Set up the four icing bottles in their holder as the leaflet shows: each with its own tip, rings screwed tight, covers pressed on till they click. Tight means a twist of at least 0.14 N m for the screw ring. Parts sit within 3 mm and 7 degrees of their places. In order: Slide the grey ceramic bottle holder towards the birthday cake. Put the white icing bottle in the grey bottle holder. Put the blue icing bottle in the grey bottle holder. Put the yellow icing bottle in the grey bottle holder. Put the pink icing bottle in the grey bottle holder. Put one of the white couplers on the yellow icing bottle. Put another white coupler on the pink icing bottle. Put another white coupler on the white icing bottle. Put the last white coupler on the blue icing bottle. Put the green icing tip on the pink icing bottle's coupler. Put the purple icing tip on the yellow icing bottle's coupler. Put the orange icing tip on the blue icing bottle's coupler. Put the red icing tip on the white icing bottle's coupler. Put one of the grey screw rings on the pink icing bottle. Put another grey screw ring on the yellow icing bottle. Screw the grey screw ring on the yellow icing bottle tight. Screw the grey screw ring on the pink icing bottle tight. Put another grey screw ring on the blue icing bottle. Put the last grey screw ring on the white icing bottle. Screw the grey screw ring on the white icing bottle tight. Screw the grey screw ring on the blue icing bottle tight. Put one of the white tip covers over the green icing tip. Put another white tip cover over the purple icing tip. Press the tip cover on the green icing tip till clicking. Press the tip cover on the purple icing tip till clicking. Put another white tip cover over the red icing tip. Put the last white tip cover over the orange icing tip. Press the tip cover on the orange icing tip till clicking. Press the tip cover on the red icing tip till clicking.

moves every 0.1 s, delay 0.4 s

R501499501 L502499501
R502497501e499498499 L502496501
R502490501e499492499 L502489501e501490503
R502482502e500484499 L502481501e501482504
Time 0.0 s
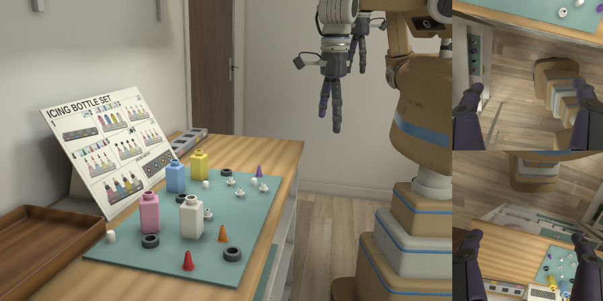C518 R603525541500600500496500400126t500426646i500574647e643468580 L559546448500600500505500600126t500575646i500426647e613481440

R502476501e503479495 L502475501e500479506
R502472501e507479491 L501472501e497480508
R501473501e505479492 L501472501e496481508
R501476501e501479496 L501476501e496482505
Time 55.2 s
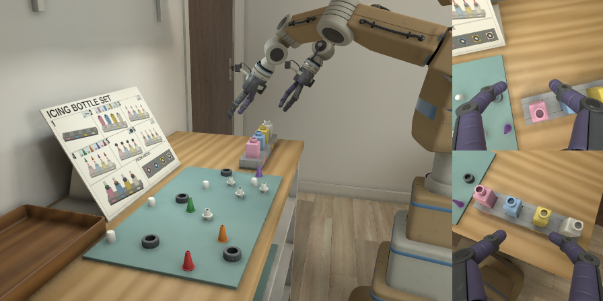C518 R552561570445584497495501600062t500461646i500539646e636486599 L508561538451584525545500589062t500540646i500461647e570492474

hold
B499503501
B498511504
B496522508
B494533512
B492543515
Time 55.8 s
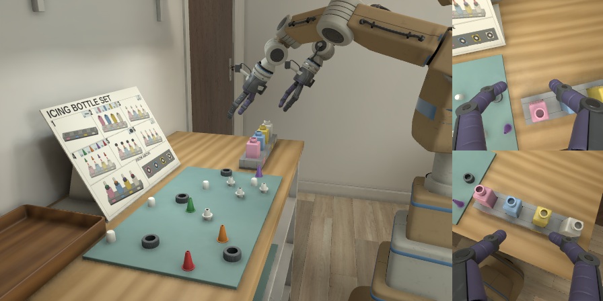C518 R552562570445584496495501600062t500461646i500539646e636486598 L508561537451584525545500589062t500540646i500461647e570492473

B489552519
B488558521
B488562522
B487563523
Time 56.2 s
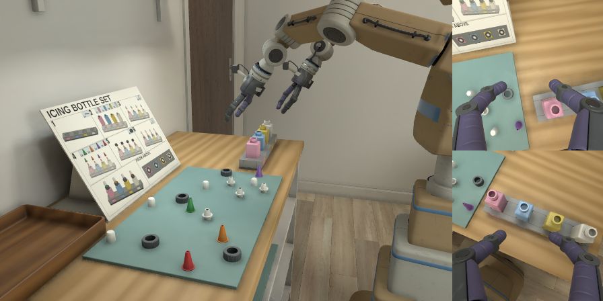C518 R547561556446584495492501600062t500461646i500539646e628486583 L504561522450584523543500590062t500540646i500461647e566492456

B487560522
B488559521
B490552519
B491543516
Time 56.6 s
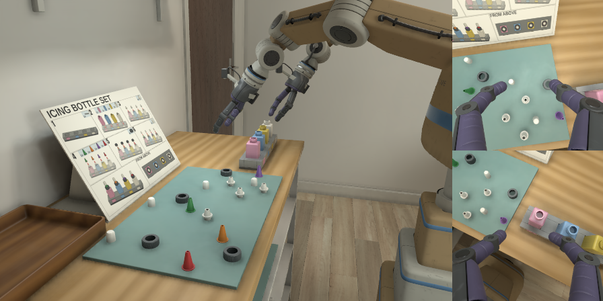C518 R535561518446584491485500599062t500461646i500539646e616486555 L495561481449584520536500593062t500540646i500461647e563492424

B493533512
B496523508
B498511504
hold
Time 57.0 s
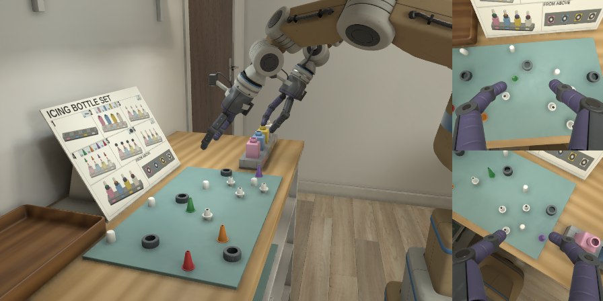C518 R528561487447584488479500598062t500461646i500539646e607486530 L490561449448584517531500595062t500540646i500461647e561492396

hold
hold
hold
hold
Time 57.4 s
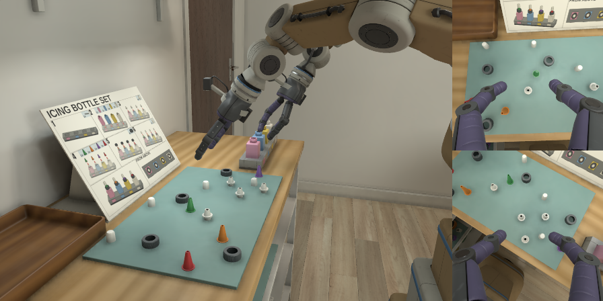C518 R527561480447584488478500597062t500461646i500539646e605487523 L489561440448584516529500596062t500540646i500461647e561492388

hold
hold
R502510500t500509500i500491500 L502510499t500491500i500509500
R501524499t500512500i500488500 L502524498t500488500i500512500
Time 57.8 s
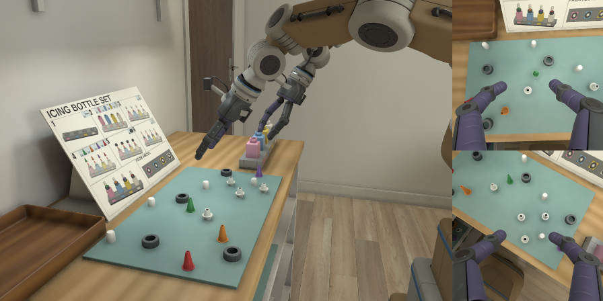C518 R527561480447584487478501597062t500461646i500539646e605486523 L489561441448584516529500596062t500540646i500461647e561492388

R501535498t500512500i500488500 L502535498t500488500i500512500
R501541498t500501500i500497500 L502542498t500498500i500503500
R502545498t500507498i500489497 L502546498t500493498i500511497
R502544498t500502500i500497500 L502543498t500497499i500504499
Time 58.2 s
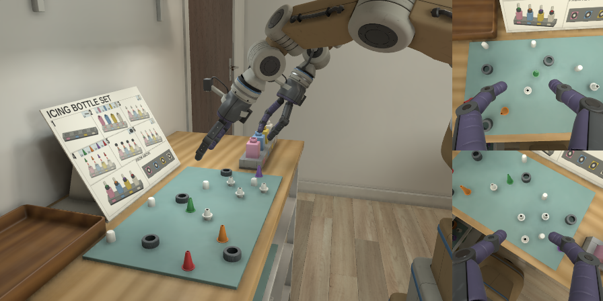C518 R527565480447584487478501597053t500465646i500535647e603490523 L490565441448584516529500596053t500535646i500465647e560495388

R502538499t500508498i500489497 L503537498t500491498i500512497e498533503
R502528499t500501501i500500501 L503528498t500500501i500501501
R502514499t500504500i500494499 L502514498500499500500t500494499i500510498
Rt500497501i500503501 L502504499t500502502i500495502
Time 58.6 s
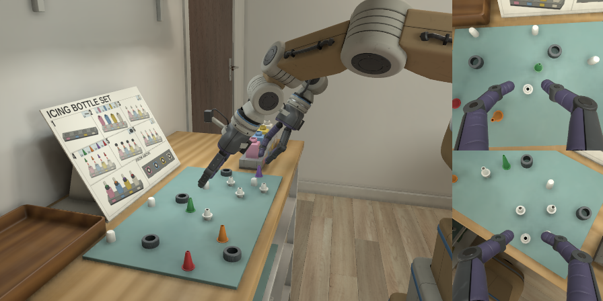C518 R527586480447584488478501597031t500475645i500523645e600502522 L490586440448584516529500596030t500524645i500478645e558506389

R501499500t500498501i500503502
R501499500501500500500t500498501
Ri500502501
hold
